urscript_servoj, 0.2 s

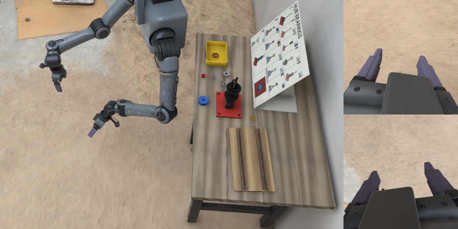R joints 41 -4 -9 47 -70 -87 -79, 578 -93 375, 0 0 -100, 36 93 0, 94. L joints 5 30 -52 88 21 -49 -1, 466 209 245, 62 11 -78, -49 -73 -49, 74. Torso joints 15. Base. Camera 452 1359 2153, -21 -50 -84, -95 31 5
servoj([0.7226, -0.0732, -0.1655, 0.8278, -1.2254, -1.5131, -1.3762]) # right
rq_move(0) # right
servoj([0.0817, 0.5202, -0.9046, 1.5415, 0.3677, -0.8554, -0.0226]) # left
rq_move(54) # left
set_torso([0.015])
set_base([0.000, 0.000, 0.0000])

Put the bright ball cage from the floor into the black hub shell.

servoj([0.7212, -0.0736, -0.1647, 0.8294, -1.2269, -1.5142, -1.3749]) # right
servoj([0.0782, 0.5276, -0.9169, 1.5357, 0.3497, -0.8299, -0.0332]) # left
set_base([0.000, 0.000, 0.0001])
